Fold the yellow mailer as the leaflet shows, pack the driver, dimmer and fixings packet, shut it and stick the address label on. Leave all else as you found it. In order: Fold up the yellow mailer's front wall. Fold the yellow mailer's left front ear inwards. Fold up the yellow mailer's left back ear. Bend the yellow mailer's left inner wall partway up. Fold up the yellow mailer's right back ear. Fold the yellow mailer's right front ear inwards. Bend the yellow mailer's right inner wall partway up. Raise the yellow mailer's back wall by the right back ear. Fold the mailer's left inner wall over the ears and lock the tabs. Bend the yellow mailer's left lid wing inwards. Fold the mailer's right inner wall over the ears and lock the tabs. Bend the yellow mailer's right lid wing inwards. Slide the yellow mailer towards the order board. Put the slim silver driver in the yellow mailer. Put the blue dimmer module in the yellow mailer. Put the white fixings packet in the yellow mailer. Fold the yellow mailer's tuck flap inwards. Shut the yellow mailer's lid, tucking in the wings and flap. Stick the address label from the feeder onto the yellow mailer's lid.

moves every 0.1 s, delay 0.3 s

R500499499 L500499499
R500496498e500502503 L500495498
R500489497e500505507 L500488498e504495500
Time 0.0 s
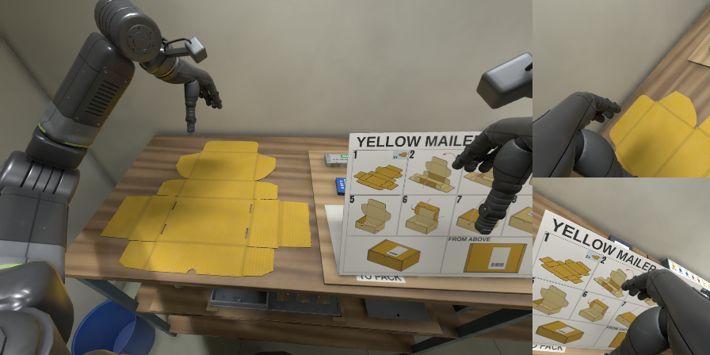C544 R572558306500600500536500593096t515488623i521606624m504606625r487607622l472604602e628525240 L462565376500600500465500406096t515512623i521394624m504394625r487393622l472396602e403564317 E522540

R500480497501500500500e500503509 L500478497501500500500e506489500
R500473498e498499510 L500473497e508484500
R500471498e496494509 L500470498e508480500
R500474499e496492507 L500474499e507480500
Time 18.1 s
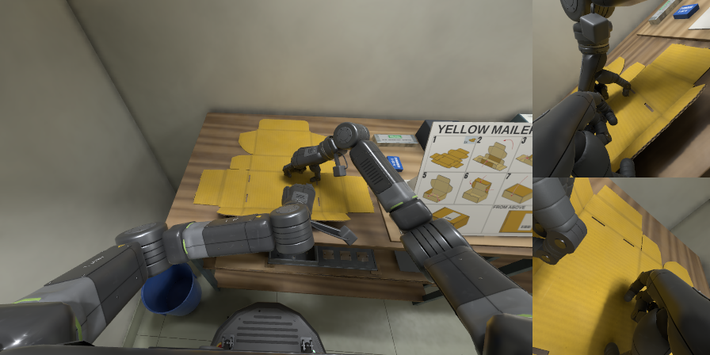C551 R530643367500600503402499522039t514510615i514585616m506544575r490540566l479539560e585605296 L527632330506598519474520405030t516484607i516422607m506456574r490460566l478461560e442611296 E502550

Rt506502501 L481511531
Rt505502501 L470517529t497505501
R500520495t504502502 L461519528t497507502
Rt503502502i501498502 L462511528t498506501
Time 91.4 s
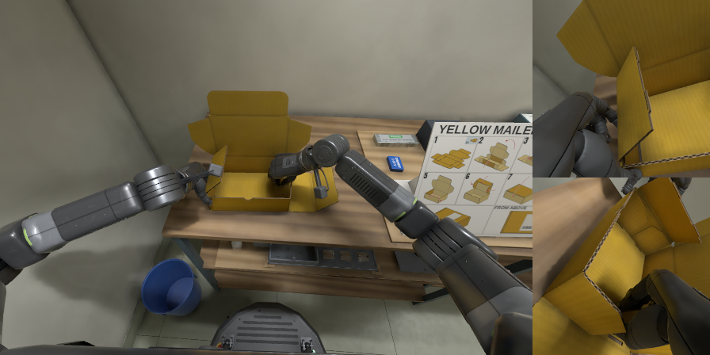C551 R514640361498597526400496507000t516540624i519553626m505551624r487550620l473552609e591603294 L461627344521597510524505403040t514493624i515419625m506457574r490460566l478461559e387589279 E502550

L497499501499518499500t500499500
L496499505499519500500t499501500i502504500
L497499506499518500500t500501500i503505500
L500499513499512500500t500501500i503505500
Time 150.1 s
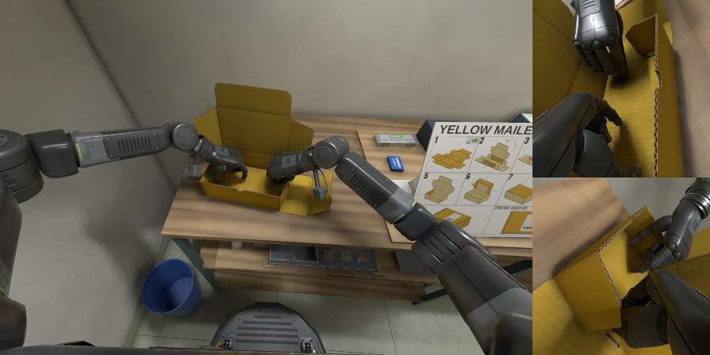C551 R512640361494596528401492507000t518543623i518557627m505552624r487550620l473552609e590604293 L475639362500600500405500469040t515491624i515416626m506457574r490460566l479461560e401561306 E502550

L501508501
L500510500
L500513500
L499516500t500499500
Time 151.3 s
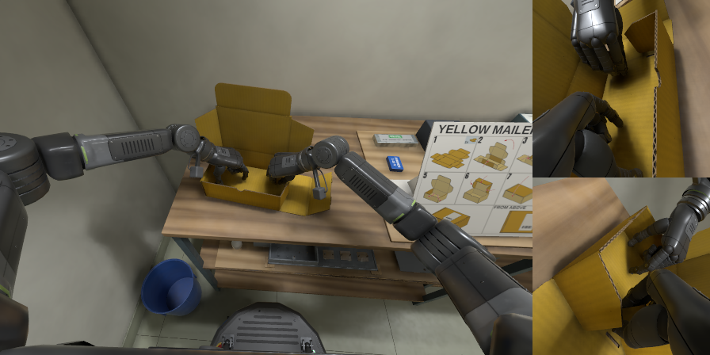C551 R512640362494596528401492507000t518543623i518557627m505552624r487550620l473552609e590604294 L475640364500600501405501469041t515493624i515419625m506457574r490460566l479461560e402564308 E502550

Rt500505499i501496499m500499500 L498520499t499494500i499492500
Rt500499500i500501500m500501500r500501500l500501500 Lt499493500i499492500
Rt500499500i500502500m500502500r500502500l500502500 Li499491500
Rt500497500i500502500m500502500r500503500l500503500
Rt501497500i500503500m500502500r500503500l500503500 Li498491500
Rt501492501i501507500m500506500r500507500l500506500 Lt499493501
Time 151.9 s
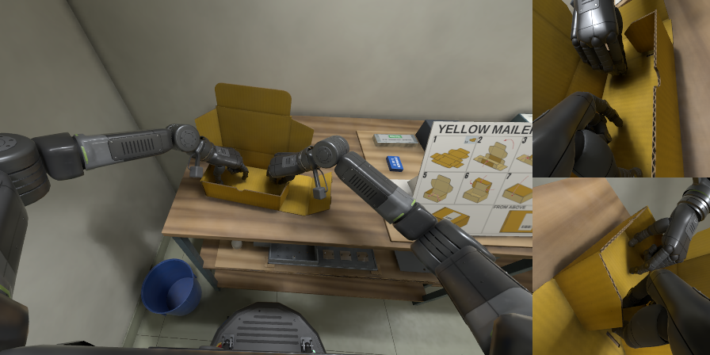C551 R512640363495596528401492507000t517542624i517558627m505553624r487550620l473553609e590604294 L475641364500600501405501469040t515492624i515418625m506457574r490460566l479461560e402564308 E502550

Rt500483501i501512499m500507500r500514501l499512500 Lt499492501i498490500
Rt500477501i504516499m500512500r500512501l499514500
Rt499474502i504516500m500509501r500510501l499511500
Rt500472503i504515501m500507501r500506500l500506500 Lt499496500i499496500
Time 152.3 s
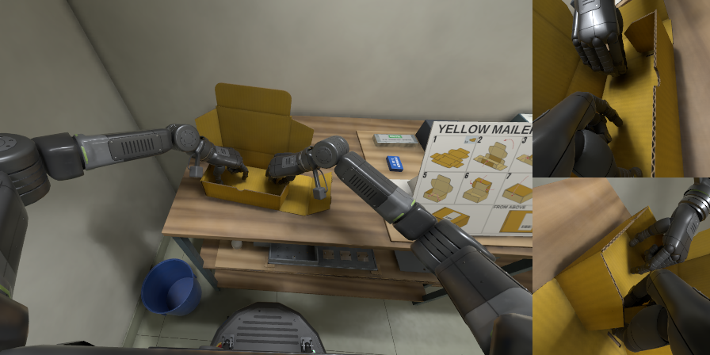C551 R512640363495596528401493507002t516542622i517560625m505557624r487556620l473558609e590604294 L475640364500600501405501469040t515492624i515417625m506457574r490460566l479461560e402564308 E502550

R504518499t500472504i504512502 L499520499t499494500i500506500m500500499r500500499l500500499
R504514498i504510503 L499519499t500490500i501512500m500500497r500500497l500500497
R507497495t501489504i502506504 Lt500486499i501514499
R511477491t501493503i501503503 Lt500486499i501512499m500500497r500500497l501500497
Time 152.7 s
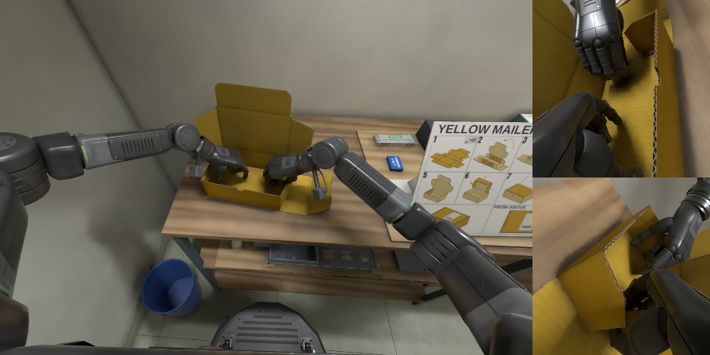C551 R512641362495596528400493507021t514531621i520567622m504568625r487569621l473571609e590604294 L475640364500600501405500469041t516492625i515415625m506457574r490460566l479461560e402563308 E502550

R511459490t502499502 Lt499487500i500511500m500500497r500500497l501499497
R509450491i499500500 L496519497t499488500i500507500m500500497r500500497
R515459486t501509499i499497500m500498500 Lt499491500i500504500m500500497r500500497l500500498
R523470480t500501500i499500500m499500500 Lt500494500i500502500m500500497r500499498l500500498
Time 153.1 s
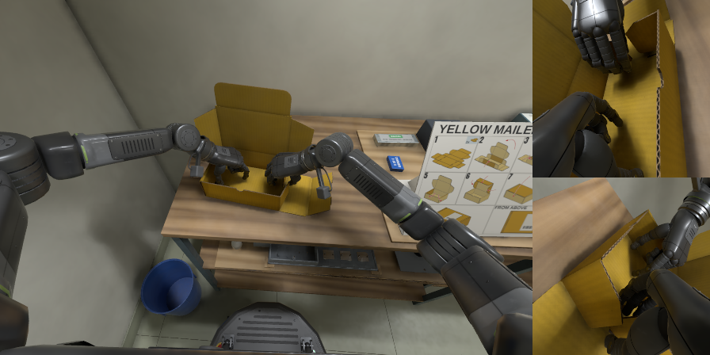C551 R515635358497597526400495507034t515521624i522572625m504569625r487570621l473571609e592603293 L476640363500600501405501469040t516493624i516418625m506456571r490460563l479461556e402563307 E502550

R531480473i500498500m500501500 Lt500496500i500501500l500499499
R534485472 Lt500497500i500501500m500500501r499499501l500499501
R523492481m500501500 Lt499498500m500500503l500500502
Lt499499501i499500501r500500503l500501503
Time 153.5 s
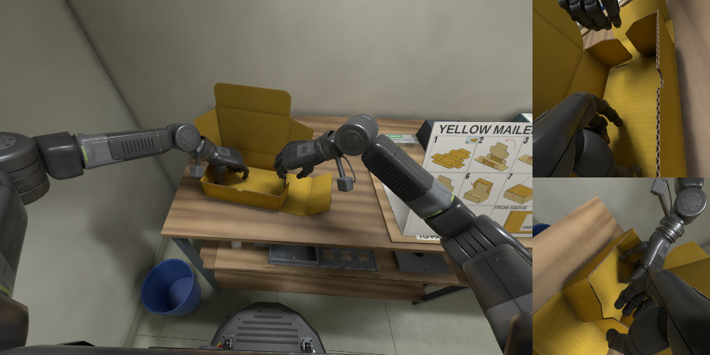C551 R522619351497596526400495507027t515527624i521570625m504568625r487570621l473571609e600597292 L476640363500600501405501469038t516490624i515418625m506456567r491459559l479460553e402563307 E502550

Lm500500503
L495520497i500499501r500500502l500501502
Lt500499500m500500502r500500502
Lm500500502l501500501
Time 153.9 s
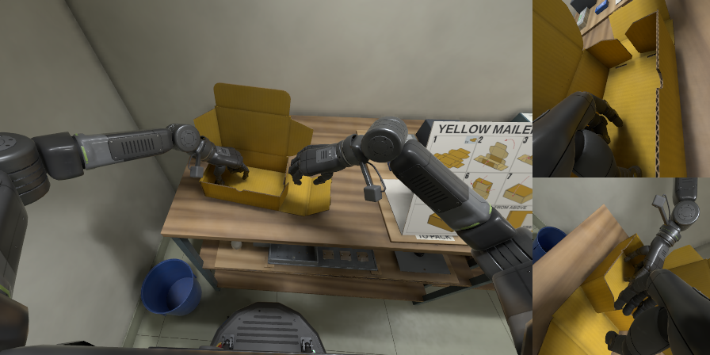C551 R530616344497596526400495507030t515525624i521570625m504569625r487570621l473571609e610595286 L475640363500600501405501469038t515490624i515418625m506456569r490459562l479460556e401563307 E502550

Ll501500501
R499501503
Lm500500501r500501501l500500501
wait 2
Rt500499501i500502501m500499500
Rt500491502i499510502m500491494r500495498l500499500
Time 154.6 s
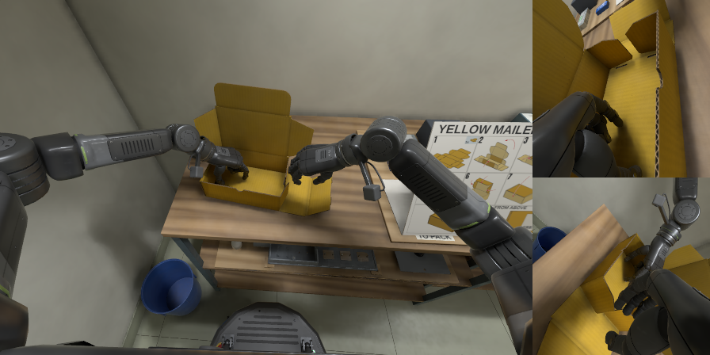C551 R530616344497597526400496507030t515525624i521570625m504569625r487570621l473571609e610595286 L475640363501600501405501469038t516490624i515418625m506457572r490459564l479461558e402563307 E502550

Rt500479502i497523502m501478478r501482487l503486496
Rt500471499i495529498m502478463r502471467l506470480
Rt500472497i495524496m502487461r502478456l506470462
Rr501489464l502484461
Rm500498489l501497475
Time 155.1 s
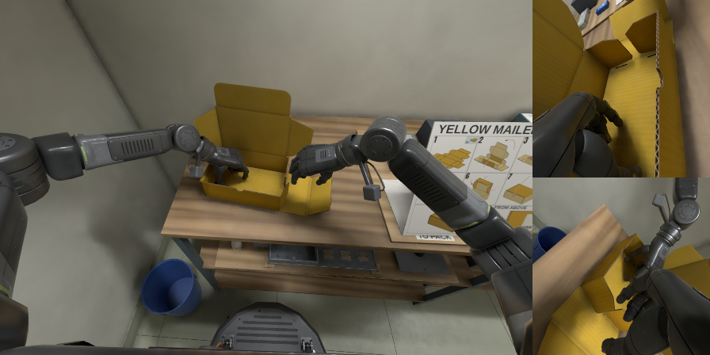C551 R530616344497597526400496507044t515510627i519587628m504552610r488557613l475562607e610595286 L475640363501600501405501469038t516490624i515418625m506457573r490460565l479461558e402564307 E502550

Rm500499494l501500490
Rr501500498l501500498
R499502502498504500500t500510501i500495501r500501496l500501496
R499505503495511501500t500515502i500490502
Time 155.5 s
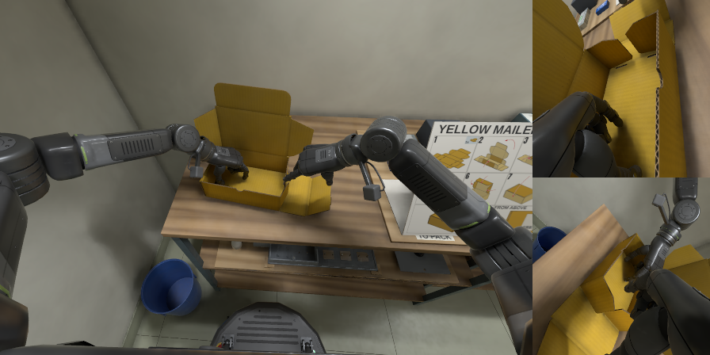C551 R530616344497597526400496507072t515488623i515605624m506544578r490539570l479539564e610595286 L475640363501600501405501469038t516490624i515418625m506457573r490460565l479461558e402564307 E502550

R499507503492516502500t500515501i500488501l500500497
R499506502491518502500t500512500i500487500
R499506502491518502500t500511500i500489500
R499506502492518501500t500512500i500488500
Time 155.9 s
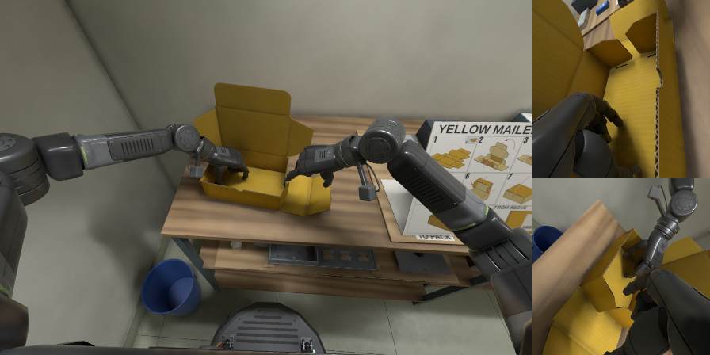C551 R530617344499597523401495514060t515497624i515600625m506544574r490540567l479539560e609596286 L475640363501600501405501469038t516490624i515418625m506457573r490460565l479461558e401564307 E502550

R499507503491518501500t500511500i500488500
R498507503491518502500t500502500i500497500
R498513502492518502500t501512498i501488498m500500498r500501498l500500499
R496522501495519501500t500501500i500496500m500499500r500501500l500500501
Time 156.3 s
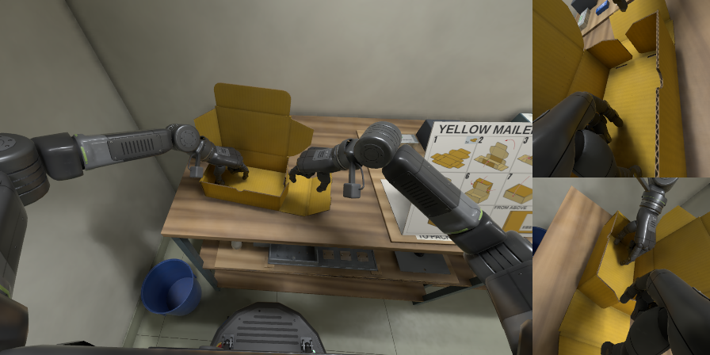C551 R530620344501599510409496542034t515514625i515582626m506544574r490540566l479539559e608598285 L475640363501600501405501469038t516490624i515418625m506457573r490460565l479461558e401564307 E502550

R486524502497519500500t500499500i500499500m500500501l500500501
R471515505499519500500t500509499i500491499m500500499r500500499l500500499
R471496505500520500500t499500500i499500500m500500501r500499500l501500500
R487476501500521500500t500499500i500502500
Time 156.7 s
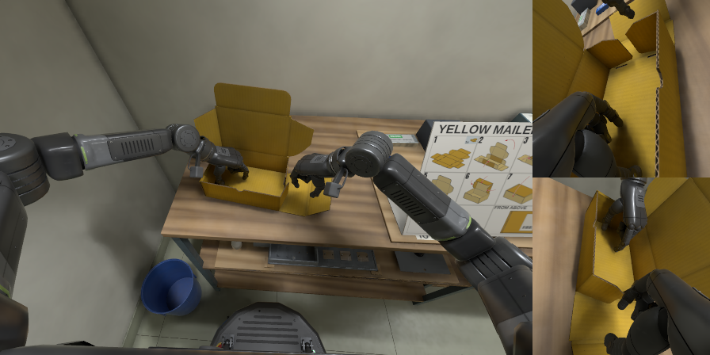C551 R529627344500600500423500564022t515521624i515573625m506543573r490541566l479539560e606601284 L475640363501600501405501469038t516490624i515418625m506457573r490460565l479461558e401564307 E502550

R507471498500520501500t500489501i500511501m500500501r500500501l500500501
R520483498499518504500t500488500i500511500
R526497498498517506500t500491500
R528503499498517507500
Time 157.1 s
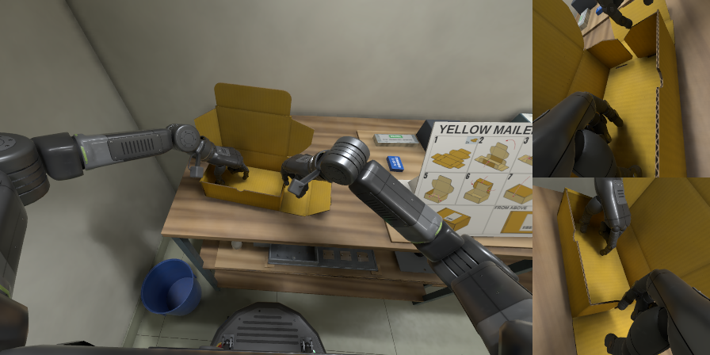C551 R521623344499600500444499583023t515521624i515573625m506543574r490540566l479539560e597606286 L476640363501600501405501469038t516490624i516418625m506457573r490460565l479461558e402563307 E502550

R527503499499517507500
R527503500499516506500
R526503499498516506500
R527503499498517507500
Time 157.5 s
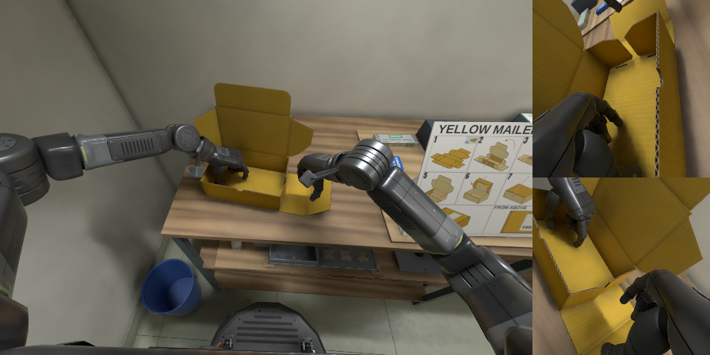C551 R531620343490600500467497594038t515510624i515583625m506543574r490540566l478539560e601607281 L475640363501600501405501469038t516490624i515418625m506457573r490460565l479461558e401564307 E502550

R527502499499517507500
R526502499499517506500
R525503499498516506500
R525505499498516507500
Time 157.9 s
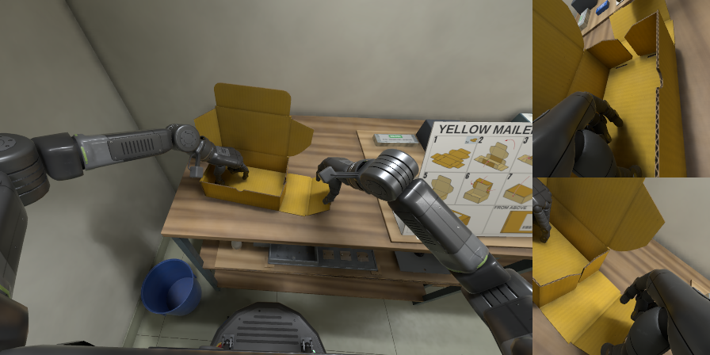C551 R542621342481598501490497599038t515510624i515583625m506543574r490540566l478539560e607608272 L475640363501600501405501469038t516490624i515418625m506457573r490460565l479461558e402564307 E502550

R522511500499514506500
R516521500499511504500
R508533501499507502500
R501543502
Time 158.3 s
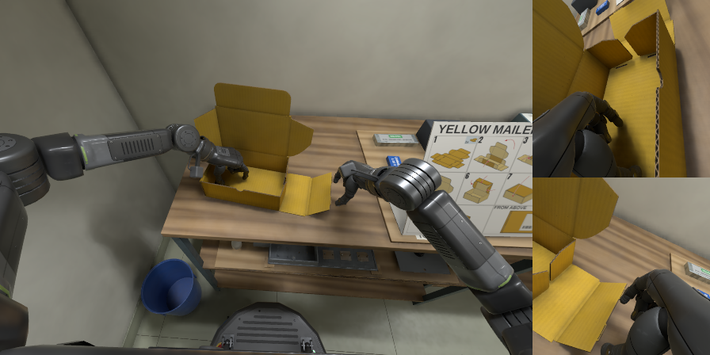C551 R552623341472596505513499599038t515510624i515583625m506543574r490540566l478539560e612609263 L475640363501600501405501469038t516490624i515418625m506457573r490460565l479461558e402564307 E502550

R498539502
R498522502500500500500
hold
hold
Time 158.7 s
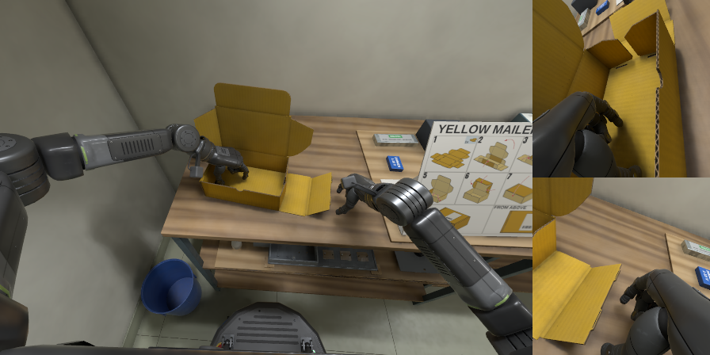C551 R555636341470595506521500598038t515510624i515583625m506543574r490540566l478539560e611612255 L475640364501600501405501469038t516490624i515418625m506457573r490460565l479461558e401564307 E502550

R499500502
hold
hold
R499499502
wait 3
